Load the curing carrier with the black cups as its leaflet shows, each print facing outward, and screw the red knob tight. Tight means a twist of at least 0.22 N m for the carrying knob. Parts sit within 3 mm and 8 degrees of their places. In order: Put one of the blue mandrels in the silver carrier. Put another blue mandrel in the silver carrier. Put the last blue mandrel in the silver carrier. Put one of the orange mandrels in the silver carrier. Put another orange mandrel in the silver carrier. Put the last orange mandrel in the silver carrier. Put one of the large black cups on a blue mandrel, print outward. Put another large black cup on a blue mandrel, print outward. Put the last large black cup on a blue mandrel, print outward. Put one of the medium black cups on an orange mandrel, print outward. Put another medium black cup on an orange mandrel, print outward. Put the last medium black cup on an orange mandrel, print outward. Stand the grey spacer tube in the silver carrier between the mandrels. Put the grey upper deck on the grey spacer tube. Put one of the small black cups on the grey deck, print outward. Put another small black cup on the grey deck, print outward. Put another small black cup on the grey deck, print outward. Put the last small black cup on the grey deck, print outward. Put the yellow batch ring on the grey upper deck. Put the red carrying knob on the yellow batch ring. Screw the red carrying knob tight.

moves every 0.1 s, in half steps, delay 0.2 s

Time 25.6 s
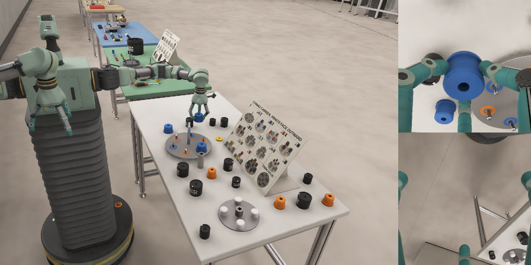C531 R381635476500600500593500537142t500418647i571541647m429541647e317595452 L514691610500600500583500444042t500528646i526485646m475485646e456640650

hold
hold
hold
hold
L491494487
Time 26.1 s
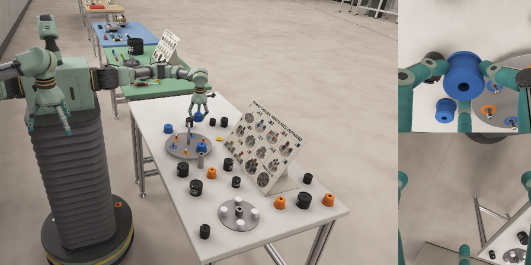C531 R381635476500600500593500537142t500418647i571541647m429541647e317595452 L514691610500600500583500444042t500528646i526485646m475485646e456640649

L484494470500498500500
L476494441500492500500
L467496421500488500500
L461500405500484500500e532524468
L459506406500484500500
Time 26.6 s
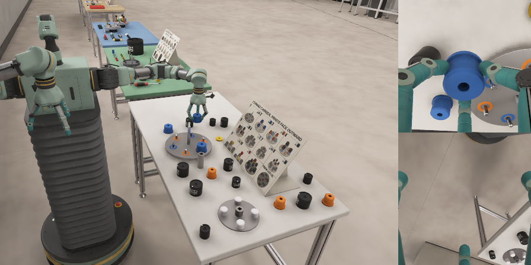C531 R380635476500600500593500537142t500418647i571541647m429541647e317595452 L512691606500600500584500445042t500528646i526485646m475485646e457640649

L467514428497488499500
L478520454
L488516479498496501500
L495506493500498500500
hold
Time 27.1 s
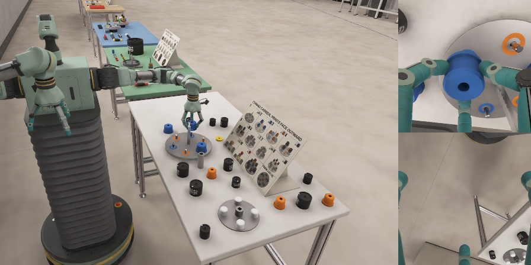C531 R380635476500600500593500537142t500418647i571541647m429541647e317595452 L505693588500600500589500454042t500528646i526485646m475485646e462645643

hold
hold
L497506499
L497516499
L497516499
L498512501
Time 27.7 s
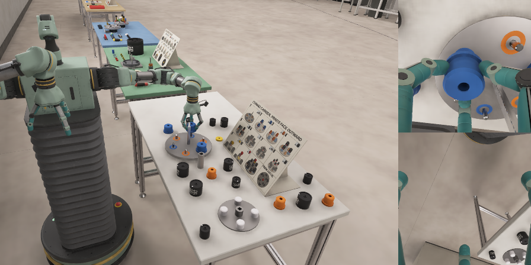C531 R380635476500600500593500537142t500418647i571541647m429541647e317595452 L505695587500600500589500454042t500528646i526485646m475485646e462646642

L498514501m520511491
L498522501
L497530499
L496530501t500489496i485508494m515508494e500502500
L497520502t500496499i495503499m505503499
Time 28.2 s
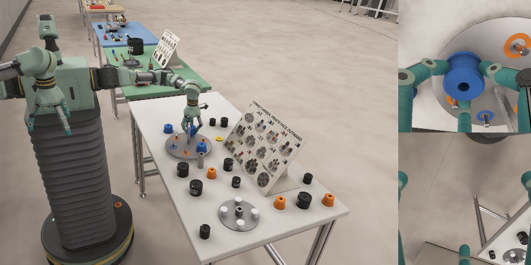C531 R380635476500600500593500537142t500418647i571541647m429541647e317595452 L505700587500600500589500454042t500528646i526485646m475485646e462648642

L497508502t500501500i501500500m499500500
Lt500502500i502499500m498499500
Lt500503500i502498500m497499500
Lt500504500i503498500m497498500
Lt500505500i504498500m496498500
Li502499500
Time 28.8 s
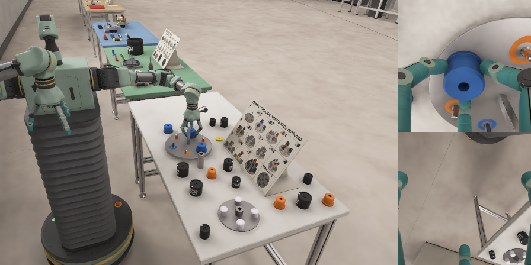C531 R380635476500600500593500537142t500418647i571541647m429541647e317595452 L505704587500600500589500454048t500531646i528484646m472484646e462648642

Li501499500
hold
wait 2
L498482501
L497466502t500503500i503499500m498498500
L492450503
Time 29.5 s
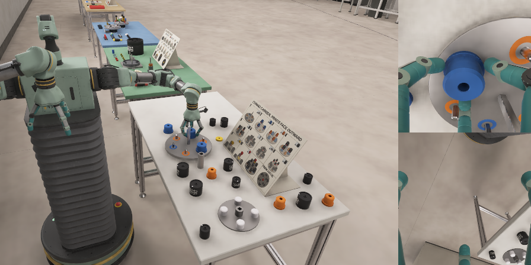C531 R380635476500600500593500537142t500418647i571541647m429541647e317595452 L505704587500600500589500454056t500536646i531482646m468482646e462648642

L484444509
L457450522e477488523
L425464540
L395480556
L380490566
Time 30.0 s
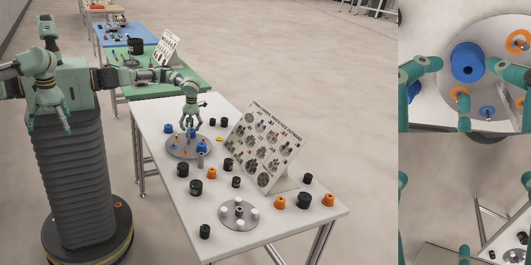C531 R380635476500600500593500537142t500418647i571541647m429541647e317595452 L502695588500600500589500454062t500539646i534481646m467480646e461644645

L380500566e392510563
L390510559
L419520542
L448526527e447496522
L475520513e475488513
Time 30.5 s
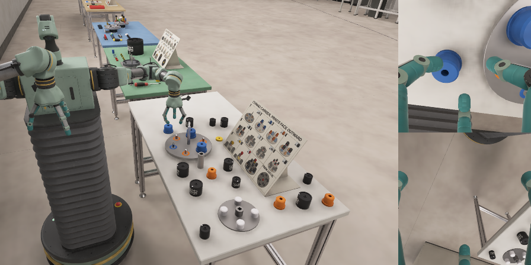C531 R380635476500600500593500537142t500418647i571541647m429541647e317595452 L478694601501600500589499454062t500539646i534481646m467480646e439646658

Le492488506
hold
hold
hold
L498510501
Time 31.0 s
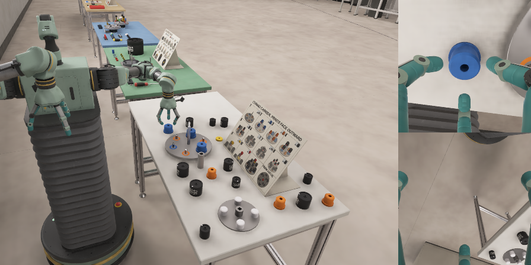C531 R380635476500600500593500537142t500418647i571541647m429541647e317595452 L472698604500600500589500454062t500539646i534481646m467480646e431645662

L498524501e503494501
L498540501e503490501
L497546502t500498500i498501500m502501500e504488499
L497540502500500500500t500496499i495503499m505503499e504492499
L497530502t500498500i498501500m502502500e504496499
L498516501t500496500i496502500m504503500e504498499
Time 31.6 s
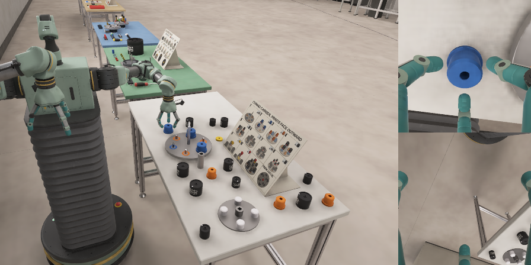C531 R380635476500600500593500537142t500418647i571541647m429541647e317595452 L472704604500600500589500454061t500539646i533481646m467480646e431644662

Lt500497501m503502501
Lt500496501i497502501
Lt500496500i497502500m504502500
Lt500495500i496502501m505503500
Lt500495500i496502500m505503500
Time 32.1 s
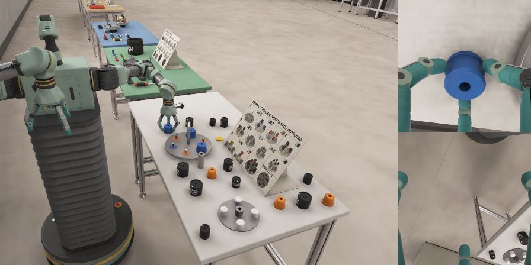C531 R380635476500600500593500537142t500418647i571541647m429541647e317595453 L472708604500600500589500454050t500533647i529484646m472484647e432643662

Lt500500499i499501500m500500499
Lt500494498i492504497m509505497
Lt500487495i485509493m516510492
L497494499t500482493i479512490m522513489
L497480499t500483494m521513490e507476503
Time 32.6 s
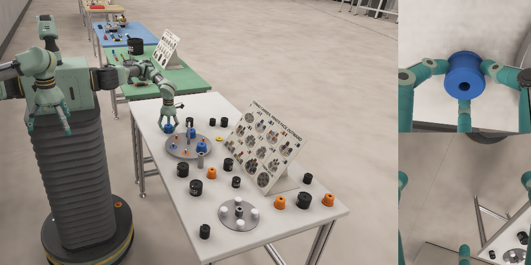C531 R380635476500600500593500537142t500418647i571541647m429541647e317595453 L472709604500600500589500454044t500530646i526485646m474485647e432643662

L497464502e508456504
L497448502
L498440497
L501438477
L509444453498496501500
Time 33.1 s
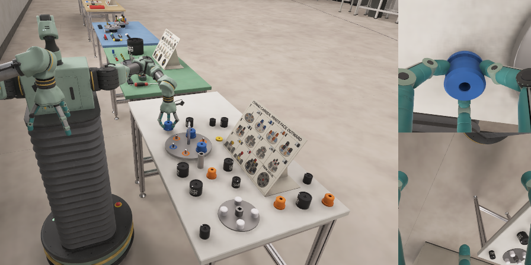C531 R380635476500600500593500537142t500418647i571541647m429541647e317595452 L472702604500600500589500454042t500529646i525486646m475485646e433637662

R498498501 L517456415498488501500e595506454
L525470385500480500500e626520429
L529478360500476500500e648522402
L531482352500472500500e649510384
L529488356500474500500e635506375
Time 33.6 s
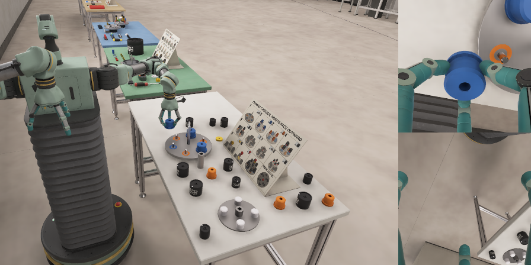C531 R380635476500600500593500537142t500418647i571541647m429541647e317595452 L476693588500600500592500462042t500529646i525486646m475485646e447635656

L525496371500478500500
L517510405499486498500
L509520440499492498500
L503516473
L499506491
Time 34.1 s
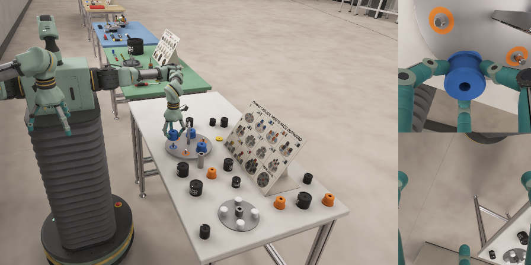C531 R381635476500600500593500537142t500418647i571541647m429541647e317595453 L482693560499600501597501477042t500529646i525486646m475485646e474636631

hold
Li480510491m519514491
hold
L498498501
L497506499
